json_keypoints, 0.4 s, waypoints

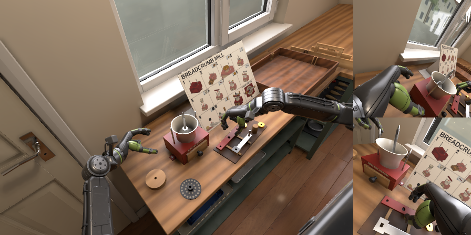R 478 -179 70, 1 18 -98, 98 19 4, 38, tips 15 20 124, 23 73 125, 6 73 125, -10 40 66, -21 39 60. L 581 139 142, -16 -83 -53, -98 20 -1, 87, tips 15 4 124, 24 -98 125, 6 -97 125, -10 -40 66, -21 -39 59. Base. Camera 109 237 682, 66 -31 -69, -54 -83 -13
{"right": {"points": [477.4, -200.7, 188.0, 449.7, -184.3, 68.8, 506.6, -173.2, 71.3], "thumb": [14.8, 20.2, 124.3], "index": [23.4, 73.1, 125.2], "middle": [6.3, 73.4, 125.0], "ring": [-9.8, 40.2, 65.8], "little": [-20.9, 39.2, 59.6]}, "left": {"points": [600.8, 239.1, 205.2, 528.9, 149.6, 141.5, 633.4, 128.3, 142.8], "thumb": [15.1, 4.2, 124.5], "index": [24.0, -97.5, 125.5], "middle": [6.1, -97.3, 125.3], "ring": [-10.1, -40.4, 66.0], "little": [-21.4, -39.1, 59.3]}, "base": [0.0, 0.0, 0.000]}

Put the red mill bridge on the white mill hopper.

{"right": {"points": [477.7, -193.1, 150.4, 456.4, -176.0, 31.4, 500.9, -167.3, 33.3], "thumb": [14.8, 29.2, 124.3], "index": [23.4, 65.1, 125.2], "middle": [6.3, 64.9, 125.0], "little": [-20.6, 39.3, 59.7]}, "left": {"points": [600.8, 239.2, 205.1, 528.7, 149.8, 141.4, 633.4, 128.4, 142.7], "thumb": [15.5, 4.7, 124.4], "index": [24.0, -97.4, 125.5], "middle": [6.0, -97.5, 125.3], "ring": [-10.2, -40.1, 65.7], "little": [-21.1, -39.1, 59.3]}}
